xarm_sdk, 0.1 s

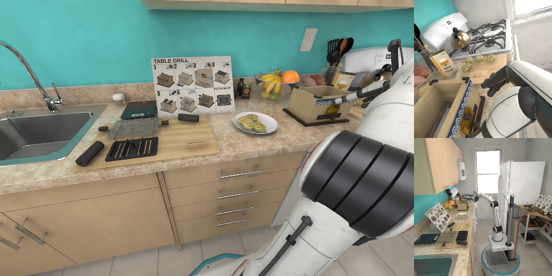R 425 -621 142, 77 -9 -64, -17 -98 -7, 121, tips 22 -9 177, 32 139 180, 6 126 178, -14 57 94, -30 55 84. Base. Camera 24 129 386, 78 -23 -58, -29 -96 0
arm.set_servo_cartesian([424.6, -621.0, 142.1, -173.8, -50.2, -14.7])
arm.set_gripper_position(752)
arm.move_thumb(21.6, -9.2, 177.1)
arm.move_index(31.5, 139.4, 179.8)
arm.move_middle(6.4, 126.0, 178.1)
arm.move_ring(-14.3, 57.1, 93.6)
arm.move_little(-30.0, 55.3, 84.2)
base.move(0.0, 0.0, 0.0)

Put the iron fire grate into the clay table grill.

arm.set_servo_cartesian([424.3, -621.0, 142.0, -173.8, -50.2, -14.7])
arm.set_gripper_position(850)
arm.move_thumb(21.8, -15.9, 175.1)
arm.move_index(34.9, 148.9, 177.5)
arm.move_middle(7.4, 149.0, 178.1)
arm.move_ring(-14.4, 57.3, 93.2)
arm.move_little(-29.5, 55.2, 84.2)
base.move(0.1, 0.1, 0.0)
